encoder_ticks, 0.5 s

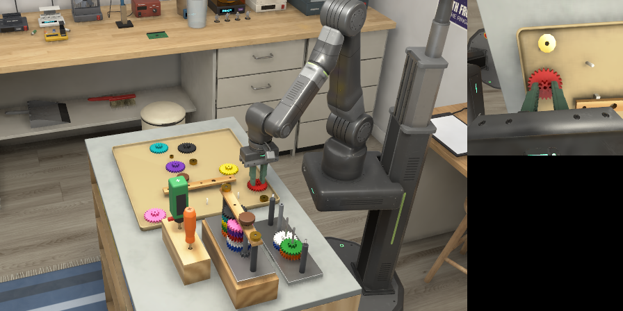R joints -37 25 107 1 49 -69, 374 173 32, 0 0 -100, 96 26 0, 21. Torso joints 393. Base. Camera 657 1629 1084, -12 -83 -55, -99 12 3
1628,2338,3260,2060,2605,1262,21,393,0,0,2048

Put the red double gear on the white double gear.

1571,2272,3165,2062,2766,1358,0,393,0,0,2048
